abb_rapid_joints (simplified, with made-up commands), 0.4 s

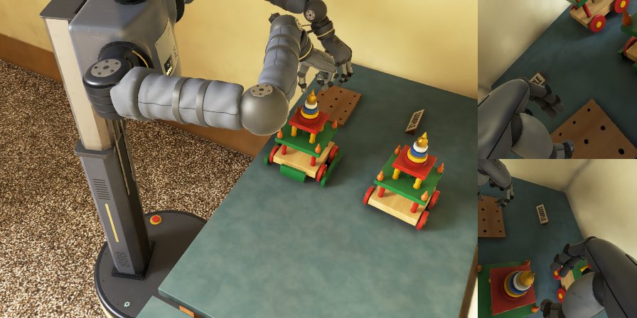R joints 98 17 -93 108 63 -71 69, 491 74 313, 0 -1 -100, 88 48 0, 40, tips 15 19 124, 24 74 125, 6 74 125, -10 40 66, -21 39 59. L joints 52 67 -64 94 79 -44 -6, 560 352 152, 0 0 -100, -88 48 0, 40, tips 15 -19 124, 24 -74 125, 7 -74 125, -10 -40 66, -22 -39 59. Torso joints 780. Base. Camera 447 -990 1101, -10 69 -71, 99 15 0
T_ROB_R: MoveAbsJ [98.2,16.5,-93.5,107.6,62.8,-70.8,68.8], v10, fine, tool0;
T_ROB_R: g_MoveTo 40.1;
T_ROB_R: Set_thumb [15.2,19.2,123.9];
T_ROB_R: Set_index [24.0,74.5,125.4];
T_ROB_R: Set_middle [6.0,74.1,125.3];
T_ROB_R: Set_ring [-10.1,40.0,66.0];
T_ROB_R: Set_little [-21.2,39.3,59.5];
T_ROB_L: MoveAbsJ [52.2,67.4,-64.3,94.1,79.0,-44.3,-6.1], v10, fine, tool0;
T_ROB_L: g_MoveTo 39.6;
T_ROB_L: Set_thumb [15.1,-19.5,124.1];
T_ROB_L: Set_index [23.7,-74.4,125.2];
T_ROB_L: Set_middle [6.7,-73.9,125.2];
T_ROB_L: Set_ring [-9.8,-40.3,65.8];
T_ROB_L: Set_little [-21.6,-39.1,59.5];
Set_torso [779.5];
Set_base [0.0,0.0,0.0];

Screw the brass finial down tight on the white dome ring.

T_ROB_R: MoveAbsJ [99.1,33.3,-93.5,117.7,65.2,-68.3,62.0], v300, fine, tool0;
T_ROB_R: g_MoveTo 39.9;
T_ROB_R: Set_thumb [15.3,19.0,123.9];
T_ROB_R: Set_index [23.3,74.3,125.4];
T_ROB_R: Set_middle [6.0,73.9,125.2];
T_ROB_R: Set_ring [-10.2,39.9,65.5];
T_ROB_R: Set_little [-20.8,39.3,59.6];
T_ROB_L: g_MoveTo 39.3;
T_ROB_L: Set_thumb [15.2,-19.3,124.1];
T_ROB_L: Set_index [23.6,-74.4,125.2];
T_ROB_L: Set_middle [6.6,-74.1,125.2];
T_ROB_L: Set_ring [-9.9,-40.8,65.7];
T_ROB_L: Set_little [-20.6,-39.1,59.1];
